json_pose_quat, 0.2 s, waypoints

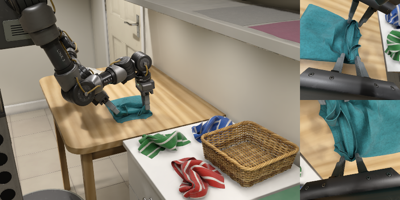R 511 -205 43, 8 -1 -100, 16 99 0, 32. L 374 -180 43, 58 -26 -77, -21 -96 16, 32. Camera -116 -1463 691, 42 81 -40, 88 -47 -2
{"right": {"position": [0.511, -0.205, 0.043], "rotation": [0.039, 0.078, 0.996, -0.002], "gripper": 0.032}, "left": {"position": [0.374, -0.180, 0.043], "rotation": [0.112, 0.939, -0.076, 0.318], "gripper": 0.032}}

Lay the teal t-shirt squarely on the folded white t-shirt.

{"right": {"position": [0.509, -0.218, 0.052], "rotation": [0.048, 0.078, 0.996, -0.003], "gripper": 0.046}, "left": {"position": [0.372, -0.191, 0.052], "rotation": [0.122, 0.935, -0.073, 0.326], "gripper": 0.046}}
